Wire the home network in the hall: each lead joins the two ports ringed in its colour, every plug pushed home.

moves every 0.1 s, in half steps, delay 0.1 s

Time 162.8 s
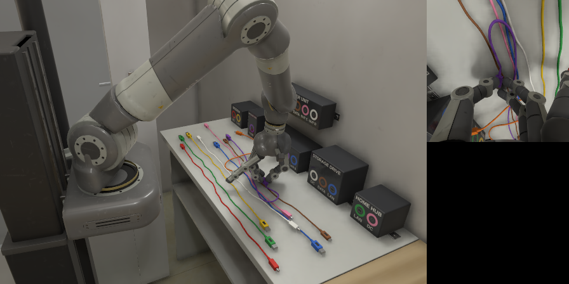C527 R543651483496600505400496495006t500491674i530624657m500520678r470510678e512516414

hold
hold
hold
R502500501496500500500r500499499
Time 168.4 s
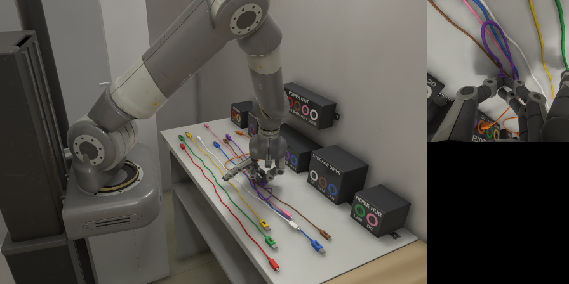C527 R542652483504598517402501518000t500501674i530624657m500523679r470511678e508512410

R497504501500502500500t500487499m500494498
R499504502496506500500t500489497m500492497
R501502503493508501500t500487499m500493498
Rt500498502m500502501
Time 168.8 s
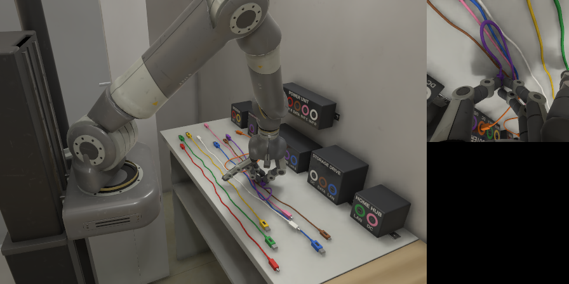C527 R541652483504599515402501521003t500491671i530624657m500518677r470511678e508512413

Rt500501504m500506503
Rt500505504m500505502
Rt500506503m500501500
Rt500506503
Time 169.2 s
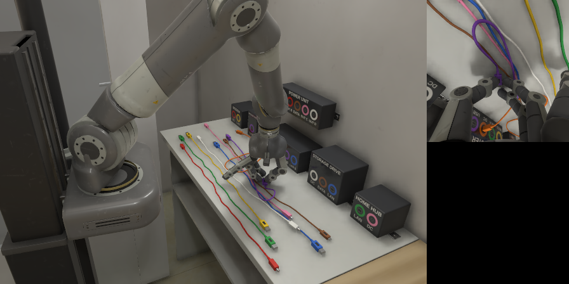C527 R542652483504599514402501522006t500491674i530624657m500521679r470511678e507511413

hold
R499502502500500500500t500502499
Rt500499496
R497504501t500495494
